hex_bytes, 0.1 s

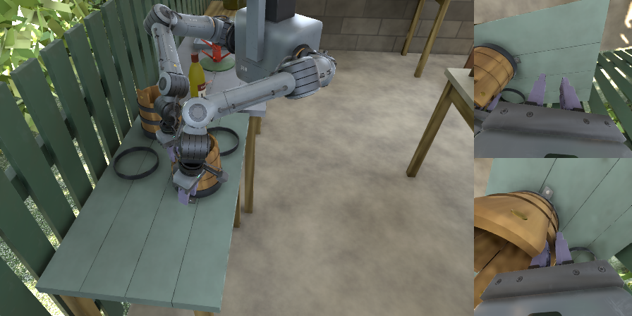R -234 794 916, 0 100 0, -79 0 -62, 16. L -148 706 640, -19 98 10, -45 0 -89, 30. Base. Camera 970, 0 66 75, 100 1 0

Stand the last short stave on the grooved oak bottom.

800800800800800800B3D800800800800800800ADC800800800
